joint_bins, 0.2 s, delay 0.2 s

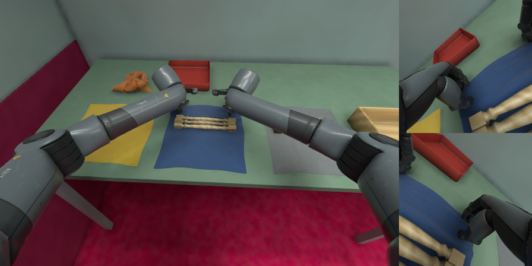R joints 58 39 -63 78 38 -62 61, 721 -127 17, -1 1 -100, 100 -6 -1, 28, tips 16 24 123, 26 69 125, 6 69 124, -14 68 121. L joints 60 31 -61 70 39 -60 53, 735 80 16, -1 -1 -100, -100 6 1, 27, tips 17 -26 124, 26 -69 124, 6 -69 124, -14 -68 121. Torso joints 584. Base. Head 0 49. Camera 127 0 537, 66 0 -75, 0 -100 0

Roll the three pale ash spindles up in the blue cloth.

127 130 129 132 127 127 129 48 128 129 128 128 127 128 128 126 128 128 126 128 127 129 128 131 127 127 129 42 128 126 128 128 130 128 128 130 128 128 130 128 128 128 128 128 128 128
